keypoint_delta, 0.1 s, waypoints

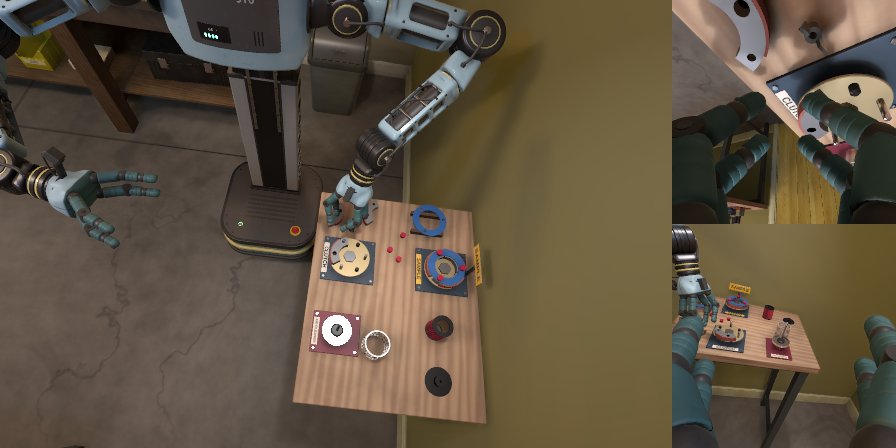R -312 598 304, 97 7 -25, -22 -30 -93, 112, tips 19 -66 131, 19 66 131, -19 66 131, -19 -66 131. L 85 824 410, -25 90 -35, 82 1 -58, 25, tips 19 21 131, 19 -21 131, -19 -19 130, -19 19 130. Base. Camera 906, 8 90 43, 100 -9 0

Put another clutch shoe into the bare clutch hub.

R500500500500500499500500499 L502530537488501504495502512t500500500i500500500m500499500r500501500 B500500500
